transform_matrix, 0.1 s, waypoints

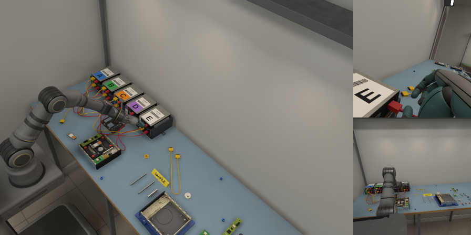R 621 -132 102, 59 -23 -77, 4 -95 30, 8, tips 14 26 90, 14 56 92, 5 36 62. Base. Camera -50 -870 1203, 55 43 -72, 69 -72 10
matrix: 0.804 0.035 0.594 0.621 0.208 -0.952 -0.225 -0.132 0.557 0.305 -0.772 0.102; gripper: 0.008; thumb: 0.014 0.026 0.090; index: 0.014 0.056 0.092; middle: 0.005 0.036 0.062
base: 0.000 0.000 0.000

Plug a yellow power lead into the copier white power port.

matrix: 0.803 0.028 0.595 0.606 0.199 -0.954 -0.223 -0.131 0.562 0.298 -0.772 0.130; gripper: 0.009; thumb: 0.015 0.025 0.090; index: 0.015 0.056 0.091
